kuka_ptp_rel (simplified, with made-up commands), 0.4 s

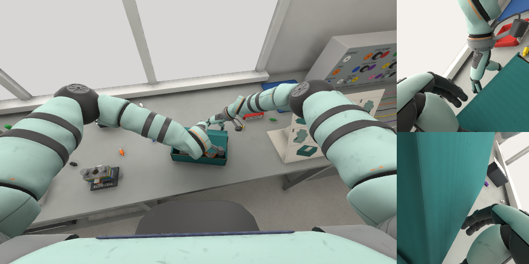R joints 80 25 -130 54 5 31 61, 528 -95 62, 10 -1 -99, 14 99 0, 65, tips 13 0 104, 18 78 105, 3 78 105. L joints 77 24 -97 110 53 -98 140, 407 -29 178, 17 -3 -99, -98 14 -17, 48, tips 12 -8 104, 18 -69 105, 3 -70 105. Torso joints 415. Base. Head -1 55. Camera 69 -2 696, 57 -1 -82, -3 -100 0

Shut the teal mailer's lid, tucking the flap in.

R: PTP_REL {A1 -0.12, A2 -0.08, A3 0.01, A4 -0.20, A5 -0.02, A6 0.10, A7 -0.05}
R: GRIP(65.5)
L: PTP_REL {A1 -3.38, A2 -2.90, A3 -4.75, A4 -1.63, A5 -10.19, A6 -5.80, A7 7.67}
L: GRIP(45.3)
L: SET_thumb({thumb_x 0.7, thumb_y -1.1, thumb_z -0.1})
